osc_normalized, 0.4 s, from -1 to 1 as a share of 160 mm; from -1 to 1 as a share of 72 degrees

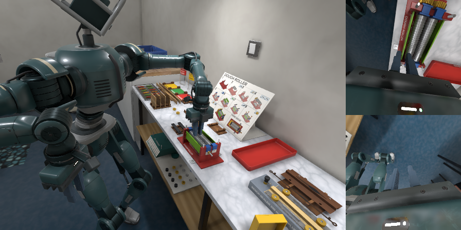R 270 -346 174, 0 1 -100, 26 -96 -1, 25. L 456 133 138, 0 0 -100, 66 75 0, 14. Base. Camera 623 -551 597, -34 81 -48, 91 41 4

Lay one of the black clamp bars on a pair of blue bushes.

[0.000, 0.000, 0.000, 0.000, 0.000, 0.000, 0.55, -0.239, 0.233, 0.033, 0.000, 0.000, 0.000, 0.44, 0.000, 0.000, 0.000]
